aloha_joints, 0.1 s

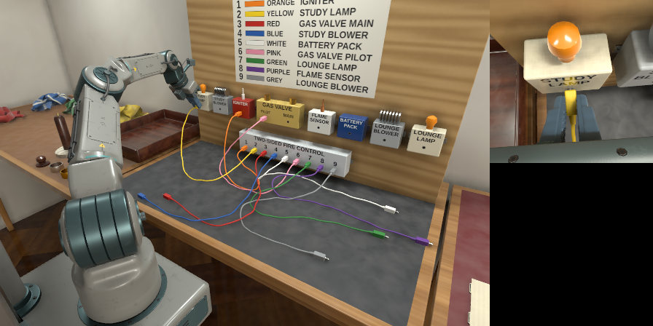R joints -59 63 -62 50 39 55 21, 721 401 194, 58 -2 -82, -1 -100 2, 12. Torso joints 453. Base. Camera -132 -440 528, 72 52 -46, 57 -82 -3
[-1.030, 1.093, -1.078, 0.877, 0.675, 0.967, 0.362, 0.11, 0.453, 0.000, 0.000, 0.000]

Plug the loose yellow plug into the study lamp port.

[-0.978, 1.124, -1.069, 0.794, 0.681, 0.973, 0.373, 0.00, 0.453, 0.000, 0.000, 0.000]
